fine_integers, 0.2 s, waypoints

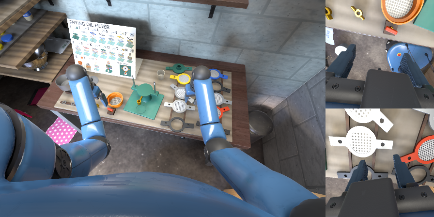R 589 -55 912, 9 2 -100, 28 -96 0, 54. L 457 446 931, 0 0 -100, 0 -100 0, 94. Base. Camera 95 13 1634, 48 10 -87, 19 -98 0
58944,-5531,91193,-30958,-4404,-1432,5435,45736,44606,93068,-31407,-1,-20,9400,0,0,0

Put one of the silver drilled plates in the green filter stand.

60776,-6218,90149,-30324,-6637,-2207,4592,45736,44603,93051,-31406,0,-22,9400,1,0,0
